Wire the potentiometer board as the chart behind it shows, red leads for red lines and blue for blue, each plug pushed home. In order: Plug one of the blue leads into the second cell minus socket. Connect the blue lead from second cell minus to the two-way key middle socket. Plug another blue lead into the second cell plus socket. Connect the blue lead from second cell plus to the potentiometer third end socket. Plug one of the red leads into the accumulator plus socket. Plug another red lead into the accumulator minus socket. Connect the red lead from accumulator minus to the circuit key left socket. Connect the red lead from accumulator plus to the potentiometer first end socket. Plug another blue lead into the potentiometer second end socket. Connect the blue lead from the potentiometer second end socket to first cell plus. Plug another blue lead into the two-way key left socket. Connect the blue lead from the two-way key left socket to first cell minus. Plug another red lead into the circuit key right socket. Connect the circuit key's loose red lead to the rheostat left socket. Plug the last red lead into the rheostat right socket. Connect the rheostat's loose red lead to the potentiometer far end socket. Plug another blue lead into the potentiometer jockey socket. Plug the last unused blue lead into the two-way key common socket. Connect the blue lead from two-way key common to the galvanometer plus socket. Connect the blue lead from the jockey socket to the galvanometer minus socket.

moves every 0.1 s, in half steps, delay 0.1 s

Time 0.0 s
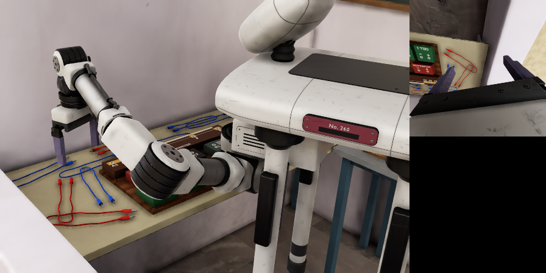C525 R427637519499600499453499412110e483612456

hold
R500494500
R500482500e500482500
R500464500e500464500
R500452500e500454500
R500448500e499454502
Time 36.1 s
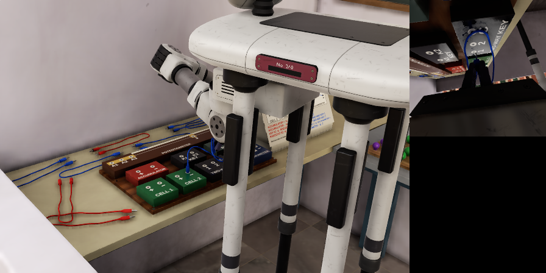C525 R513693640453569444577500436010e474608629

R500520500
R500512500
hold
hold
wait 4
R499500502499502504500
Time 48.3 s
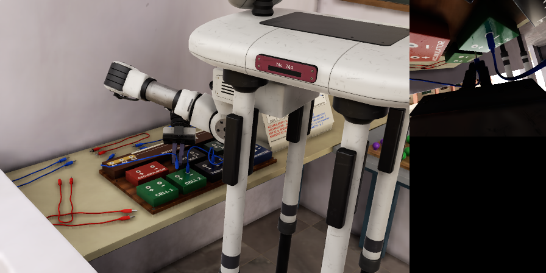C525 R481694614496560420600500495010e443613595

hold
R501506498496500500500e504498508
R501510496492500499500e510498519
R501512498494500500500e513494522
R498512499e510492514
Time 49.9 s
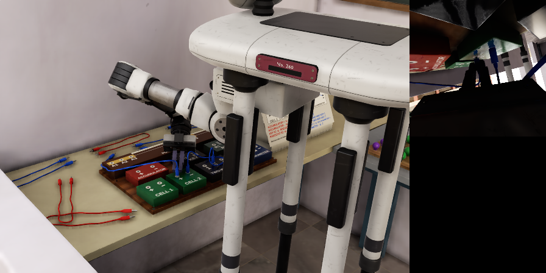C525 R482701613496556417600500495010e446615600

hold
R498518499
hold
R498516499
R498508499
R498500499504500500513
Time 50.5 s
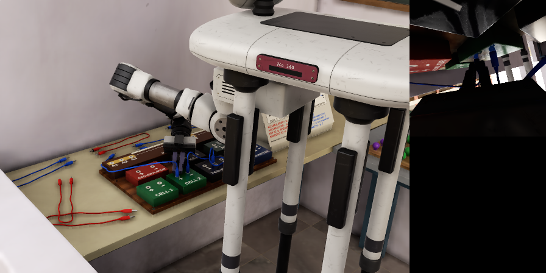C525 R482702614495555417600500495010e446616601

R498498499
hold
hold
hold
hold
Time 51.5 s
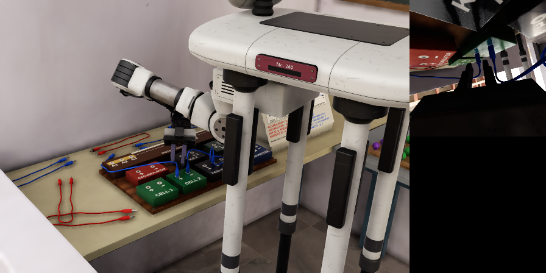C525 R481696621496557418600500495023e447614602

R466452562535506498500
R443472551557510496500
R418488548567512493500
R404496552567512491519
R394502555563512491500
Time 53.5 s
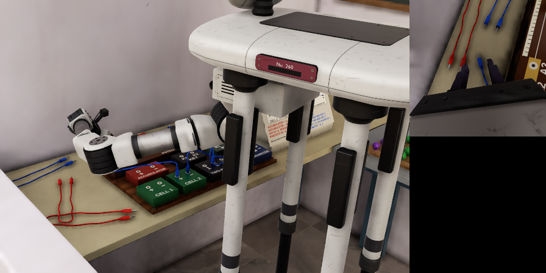C525 R414705662524575561593500464042e437651544

hold
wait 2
R506512507495498502484
R510526512490494503500
R512534515488492504500
R507536511490492505500
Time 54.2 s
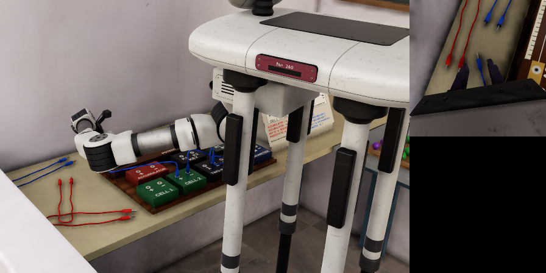C525 R415709664521578559594500467035e436650546

R505532508
R503528503497498501500
R502520501
R500512500
R500506500
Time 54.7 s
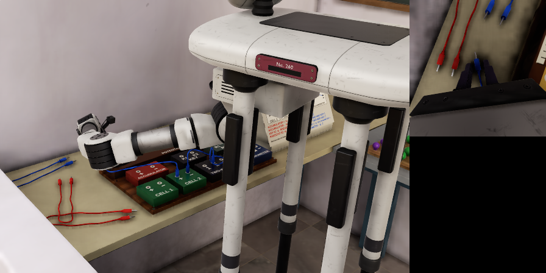C525 R416716665518581556595500469026e436650550

hold
R500504500498500499474
hold
hold
R500504500500500500500
hold
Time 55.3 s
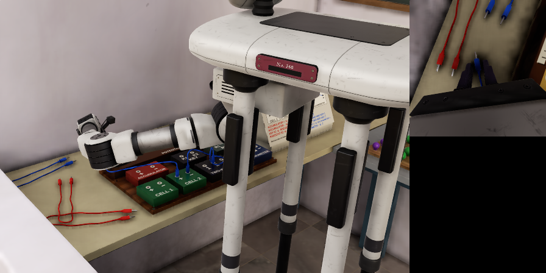C525 R416716665518581556595500469024e436650550

hold
hold
hold
R503472499496504500500
R505440498490510503500
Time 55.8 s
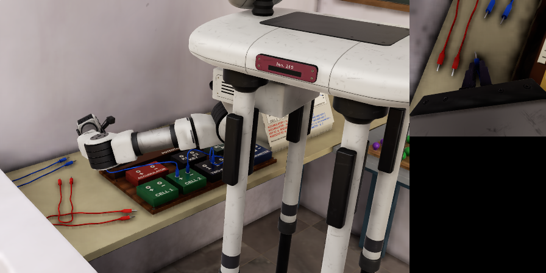C525 R416716665518581556595500469010e436650550

R508418496477526511500
R515418493464542516500
R519422488459550523500
R523426483461552526500
R527434478463552531500
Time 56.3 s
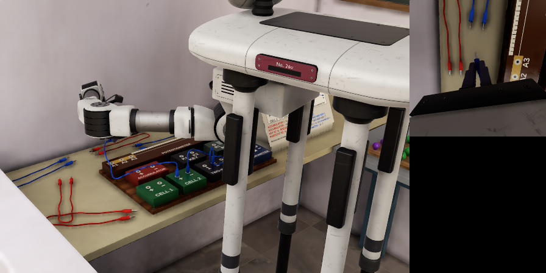C525 R419695663518595526581501441010e433631560

R531442475463550535500
R534454472466550539500
R536464471472550541500
R535476468476550542500
R533488468480550544500
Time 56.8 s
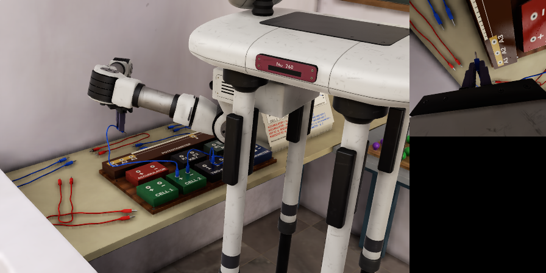C525 R428682656488599495546501411010e436610570

R532500471483550545500e511464504
R529510474489550547500e505482498
R523520479493550547500e503494499
R518526481497550548500e495514496
R512534485503550548500e493522495
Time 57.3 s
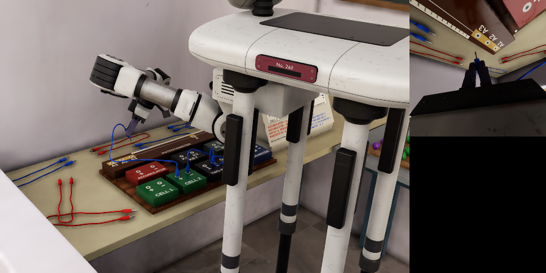C525 R435684649446584499501500400010e439601571

R507538492507546545500e494518500
R506540496507534533500e497514507
R504538500504520517500e497520509
R502524501502508507500
hold
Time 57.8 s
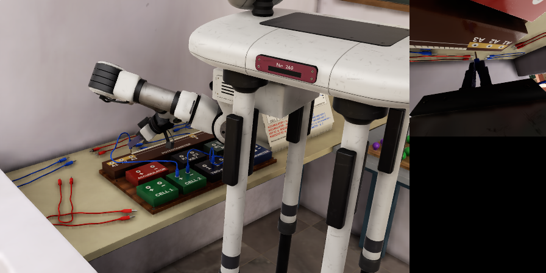C525 R437693648428565522471500404010e437607571

hold
hold
hold
hold
hold
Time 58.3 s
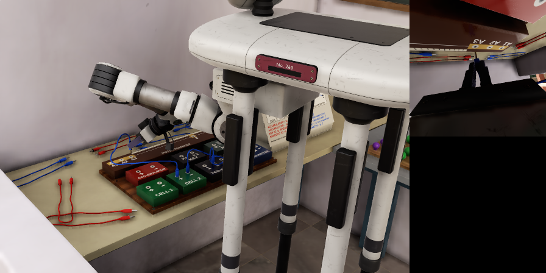C525 R437694648427565523470500405010e437607572

hold
R499504497502500505500
R497508497504500508500
R499512497
R501514498
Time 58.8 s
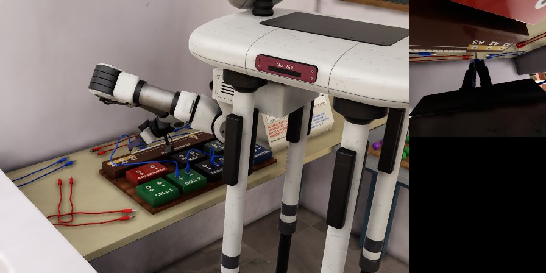C525 R437695647425562524470500405010e437608573

R500514500
R500514500
R500510500
hold
hold
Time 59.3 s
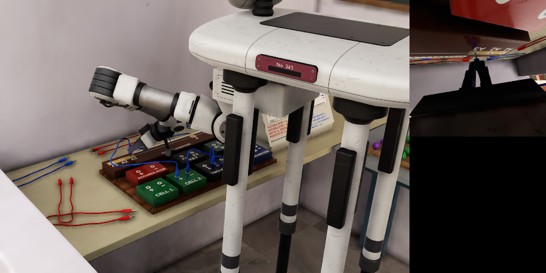C525 R437698647425562524470500405010e437611574

hold
R500512500
R500522500
R500530500
R498530499
R498530499
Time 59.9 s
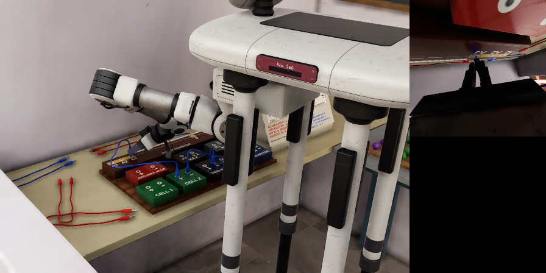C525 R437700647424560524470500405010e437613575

hold
hold
hold
R497510501
R497504501498500495513
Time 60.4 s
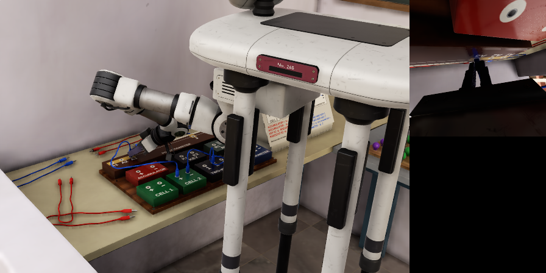C525 R437701647424560524470500405010e436614576

R498502499
hold
hold
R504496500
R524480492
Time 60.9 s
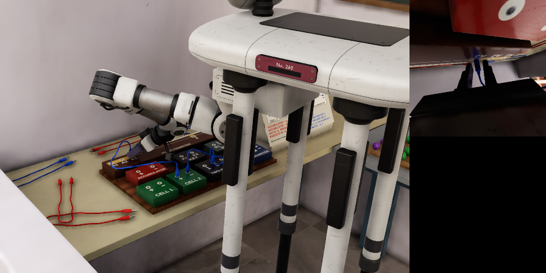C525 R437702647425562523470500405023e436613575

R546460485
R556436480
R551422478499496497500
R520426480496478483500e504462472
R490438481493458467500
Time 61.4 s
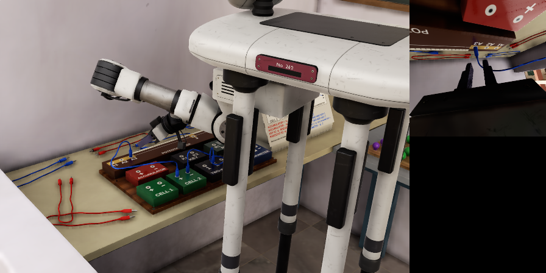C525 R448687643426563521472500404023e438606575

R469452480494448457500
R461460479497446456519
R451466476503446456500
R443472475508446456500
R436480472512446457500
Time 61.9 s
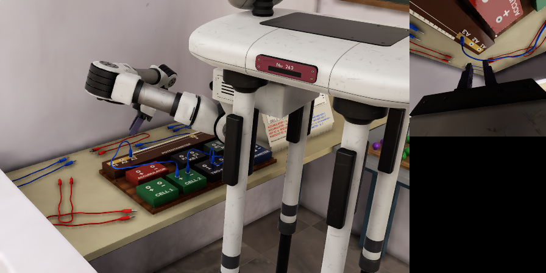C525 R440676637449586492515500401023e437603561

R430486470515448461500
R426492468518450464500
R423498467521450465500e496550437
R421504466524450469500
R419512466526450469500
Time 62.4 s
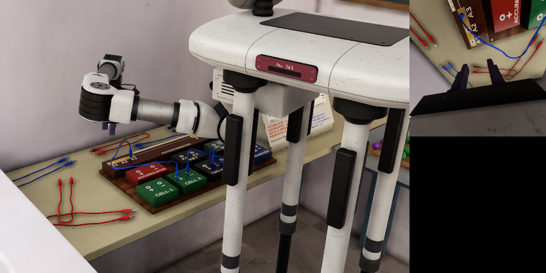C525 R422673629488599491559500419042e435612545

R419518466529450473500
R420524468534448476500
R422532469537446480500
R425540468539446482500
R428546469542446486500
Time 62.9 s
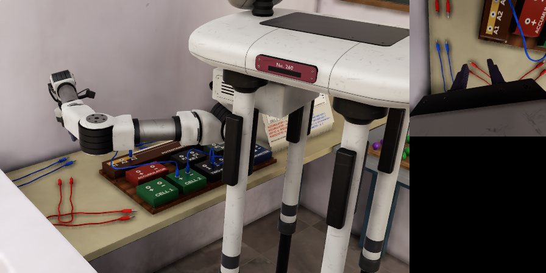C525 R399680619511596525592500461042e437628529

R435550474544446491500
R444554477544444495500
R454556481545444500500
R464558482544446503500
R473560486540450506500
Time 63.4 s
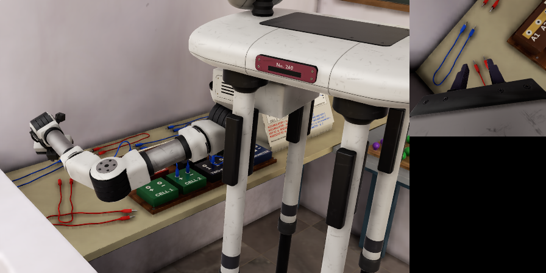C525 R384694613493577563599500510042e448651512

R484556492528466506500
R493548497513484505500
R496530500504494501500
R500512500
hold
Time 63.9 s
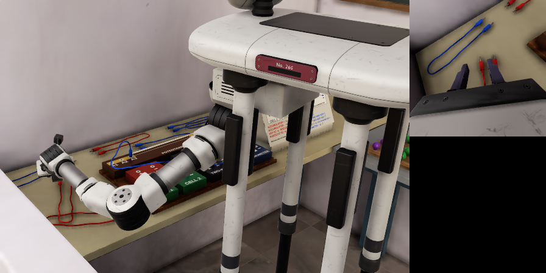C525 R380705611476565572595500531042e459667506

hold
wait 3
R499512508500500500484
R501526515498500499500
R503534516
R500534511496500500500
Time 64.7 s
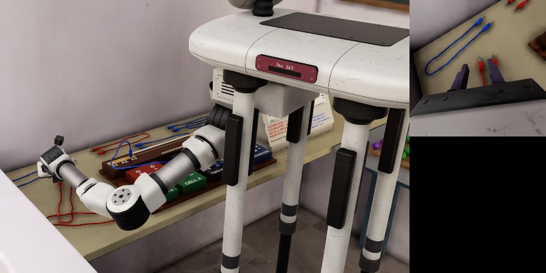C525 R381708613477566572595500531042e458668507

R500532506
R500526504
R501518503
R500512500
R500506500
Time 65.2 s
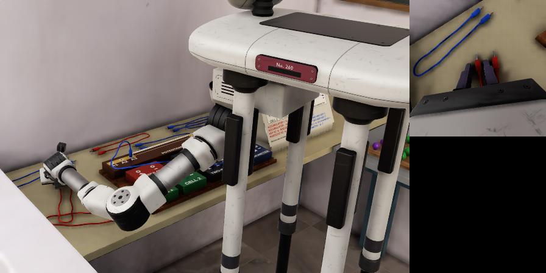C525 R381715615477567570595501531026e458670510

hold
R500504500500498500474
hold
hold
hold
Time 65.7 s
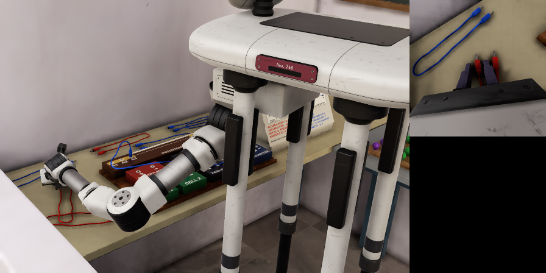C525 R381716615476567571595501532026e458671509

hold
hold
hold
hold
R504472501497504497500
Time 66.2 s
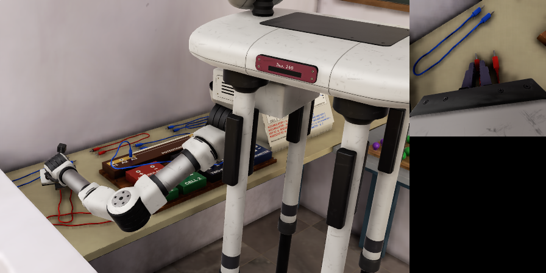C525 R381716615475567570595501532010e458671509

R509440503489508496500
R520418503475518493500
R535416504459528489500
R555420508450534490500
R571424509447536493500
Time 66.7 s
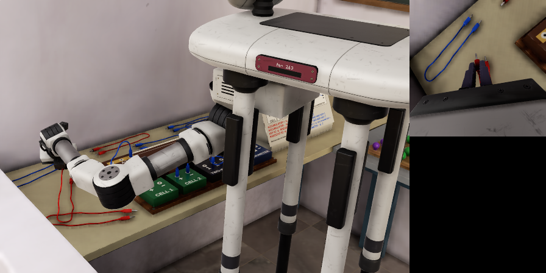C525 R386699615490582557598501517010e450655510

R586432509448536496500
R596442510448536498500
R605456509449534500500
R609466511451532505500e479424563
R610478509452532508500e481438568
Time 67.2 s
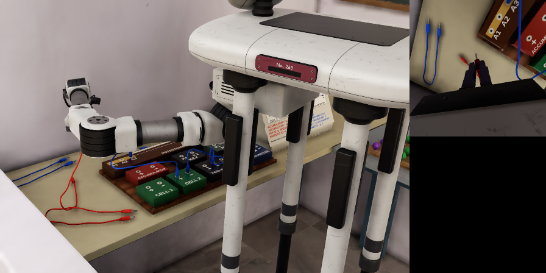C525 R410683618502599514599500486010e440627523

R608490508452532510500
R602500506453532512500
R594510505454534515500
R581518505454534519500
R571526505456534522500
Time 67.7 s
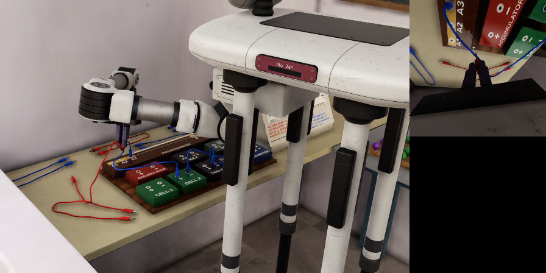C525 R436682620488596473591500458010e436612544

R556536504456534526500e509472629
R539540499457532529500e520472631
R522542499471524521500e518492596
R511538500485514512500
R504524500494506504500
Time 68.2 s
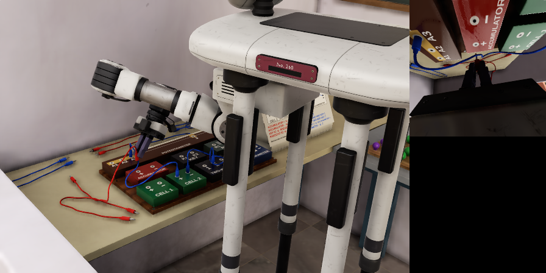C525 R447692620458576451576500435010e438606575

hold
hold
hold
hold
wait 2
R505480498
